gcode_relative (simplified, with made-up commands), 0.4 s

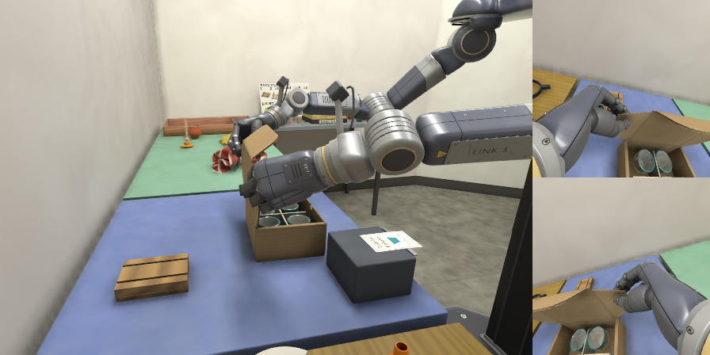R 739 -162 178, 30 76 -57, 94 -34 4, 1, tips 15 39 125, 24 53 125, 6 55 126, -10 41 66, -21 39 59. L 748 114 178, 25 -78 -57, -96 -28 -4, 2, tips 15 -35 125, 24 -51 126, 7 -53 125, -10 -40 66, -22 -39 60. Base. Camera 832 635 374, -18 -93 -32, -98 19 -1

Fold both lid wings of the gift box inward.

T1 G91 G1 X-1.9 Y0.0 Z-0.3 A0.0 B0.1 C-1.7 S0.0
T1 M100 (thumb) 1.4 9.4 -4.5
T1 M100 (index) -1.4 -4.1 -1.5
T1 M100 (middle) -0.3 -5.0 -2.0
T1 M100 (ring) 0.1 -0.1 -5.0
T1 M100 (little) 0.9 0.5 -2.8
T2 G91 G1 X-0.7 Y-0.4 Z-0.2 A0.3 B0.5 C1.8 S0.0
T2 M100 (thumb) 1.5 -12.0 -6.3
T2 M100 (index) -1.9 7.1 -3.7
T2 M100 (middle) -0.8 10.2 -4.3
T2 M100 (ring) 0.1 0.3 -2.4
T2 M100 (little) 0.7 -1.0 -2.6
